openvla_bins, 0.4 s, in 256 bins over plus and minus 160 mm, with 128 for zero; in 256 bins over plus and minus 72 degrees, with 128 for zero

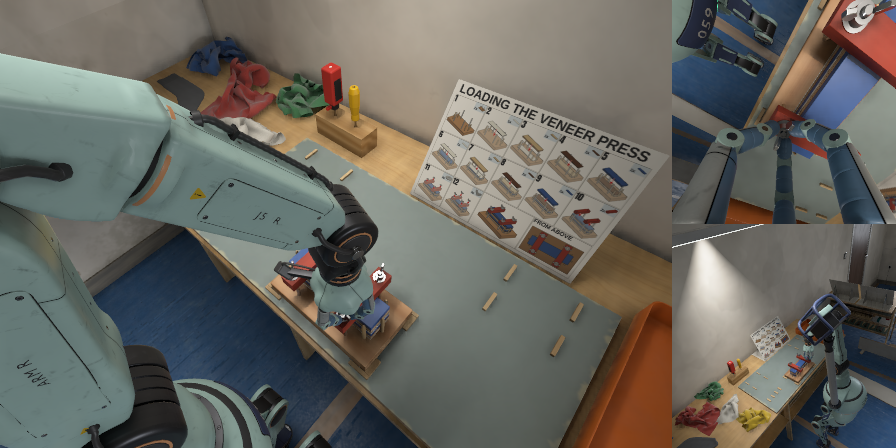R 12 152 626, 4 60 80, 67 -61 42, 12, tips 0 -14 147, 12 7 147, -11 7 147. Base. Camera 741, -7 -61 -79

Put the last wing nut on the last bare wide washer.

129 127 128 127 131 126 35 128 118 131 135 135 131 122 133 129 128 128 128
